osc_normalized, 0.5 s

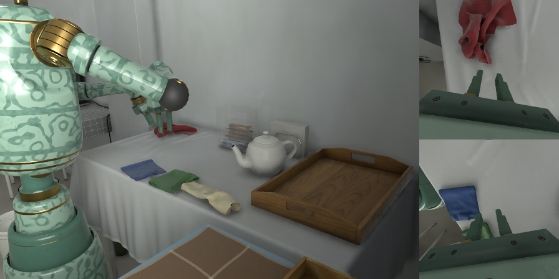R 434 -154 141, 0 1 -100, 99 -10 0, 30. L 579 133 83, 37 -4 -93, -29 -95 -7, 29. Base. Camera -334 -1142 495, 68 66 -31, 69 -72 -5

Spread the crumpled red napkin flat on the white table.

[0.000, 0.000, 0.000, 0.000, 0.000, 0.000, 0.46, 0.064, 0.001, -0.042, -0.167, -0.023, 0.373, 0.53, 0.000, 0.000, 0.000]
